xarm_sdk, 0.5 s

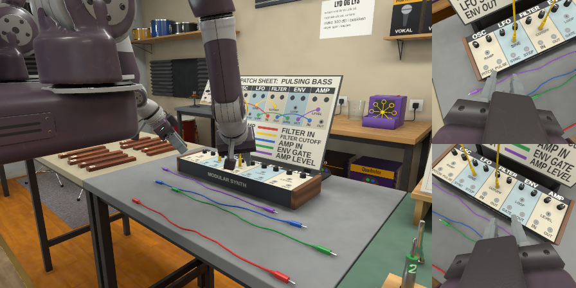R 486 -109 115, 59 32 -74, 61 -78 14, 32. L 486 139 114, 57 -21 -79, -54 -82 -17, 32. Base. Camera -130 -599 363, 71 67 -25, 68 -73 -2
right.set_servo_cartesian([485.7, -109.4, 114.9, 169.2, -40.8, 45.2])
right.set_gripper_position(287)
left.set_servo_cartesian([486.3, 139.4, 114.1, -167.9, -35.8, -40.6])
left.set_gripper_position(287)
base.move(0.0, 0.0, 0.0)

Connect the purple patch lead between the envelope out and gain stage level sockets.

right.set_servo_cartesian([453.4, -169.4, 111.7, 165.0, -6.2, 61.8])
left.set_servo_cartesian([459.9, 206.5, 110.6, -162.9, -3.7, -61.6])
base.move(-0.1, -0.1, 0.0)
